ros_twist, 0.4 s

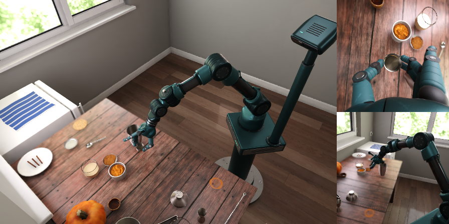R 751 213 963, 49 27 -83, 74 -63 23, 38, tips 0 -30 144, 35 84 143, 12 26 146, -12 25 146, -35 80 145. Camera 636 1002 1988, -5 -71 -71, -99 11 -4

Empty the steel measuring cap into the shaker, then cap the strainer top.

twist: {linear: {x: 0.041, y: -0.210, z: 0.062}, angular: {x: -0.31, y: 0.11, z: 0.28}}
gripper: {position: 0.023}
thumb: {thumb_x: 0.000, thumb_y: 0.000, thumb_z: 0.000}
index: {index_x: 0.000, index_y: 0.000, index_z: 0.000}
middle: {middle_x: 0.000, middle_y: 0.000, middle_z: 0.000}
ring: {ring_x: 0.000, ring_y: 0.000, ring_z: 0.000}
little: {little_x: 0.000, little_y: 0.000, little_z: 0.000}
